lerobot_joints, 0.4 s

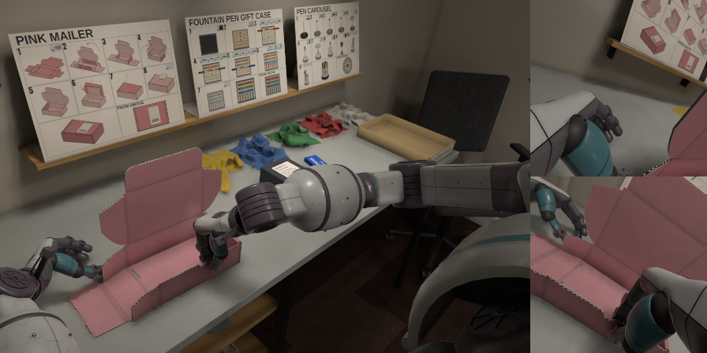R joints 77 28 -75 112 22 -91 77, 669 26 54, 1 -1 -100, 100 -6 1, 0, tips 22 46 153, 30 63 155, 5 64 154. L joints 58 33 -26 68 94 -50 4, 864 227 37, -5 -82 -56, -100 6 0, 55, tips 21 -21 153, 30 -96 154, 6 -96 154. Torso joints 477. Base. Camera 109 525 763, 55 -65 -52, -72 -69 10
{"right_j1.pos": 77.2, "right_j2.pos": 28.3, "right_j3.pos": -74.8, "right_j4.pos": 111.7, "right_j5.pos": 22.1, "right_j6.pos": -90.8, "right_j7.pos": 77.3, "right_grip.pos": 0, "right_thumb_x.pos": 21.5, "right_thumb_y.pos": 46.4, "right_thumb_z.pos": 152.7, "right_index_x.pos": 29.9, "right_index_y.pos": 63.2, "right_index_z.pos": 154.7, "right_middle_x.pos": 5.3, "right_middle_y.pos": 63.8, "right_middle_z.pos": 154.4, "left_j1.pos": 57.7, "left_j2.pos": 33.3, "left_j3.pos": -26.0, "left_j4.pos": 67.5, "left_j5.pos": 93.8, "left_j6.pos": -50.4, "left_j7.pos": 4.5, "left_grip.pos": 46, "left_thumb_x.pos": 20.8, "left_thumb_y.pos": -20.7, "left_thumb_z.pos": 152.7, "left_index_x.pos": 30.1, "left_index_y.pos": -96.5, "left_index_z.pos": 154.2, "left_middle_x.pos": 5.6, "left_middle_y.pos": -96.1, "left_middle_z.pos": 154.5, "t1.pos": 476.5, "forward.pos": 0.0, "left.pos": 0.0, "turn_left.pos": 0.0}

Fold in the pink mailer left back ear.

{"right_j1.pos": 76.9, "right_j2.pos": 28.2, "right_j3.pos": -75.1, "right_j4.pos": 111.3, "right_j5.pos": 22.0, "right_j6.pos": -90.4, "right_j7.pos": 77.3, "right_grip.pos": 0, "right_thumb_x.pos": 24.8, "right_thumb_y.pos": 75.8, "right_thumb_z.pos": 140.2, "right_index_x.pos": 28.8, "right_index_y.pos": 42.3, "right_index_z.pos": 145.1, "right_middle_x.pos": 6.6, "right_middle_y.pos": 54.3, "right_middle_z.pos": 148.9, "left_j1.pos": 51.8, "left_j2.pos": 36.2, "left_j3.pos": -25.7, "left_j4.pos": 77.9, "left_j5.pos": 91.5, "left_j6.pos": -47.4, "left_j7.pos": 10.5, "left_grip.pos": 48, "left_thumb_x.pos": 21.9, "left_thumb_y.pos": -18.9, "left_thumb_z.pos": 153.7, "left_index_x.pos": 30.0, "left_index_y.pos": -96.6, "left_index_z.pos": 154.1, "left_middle_x.pos": 5.7, "left_middle_y.pos": -96.2, "left_middle_z.pos": 154.4, "t1.pos": 476.2, "forward.pos": -0.1, "left.pos": 0.1, "turn_left.pos": 0.0}
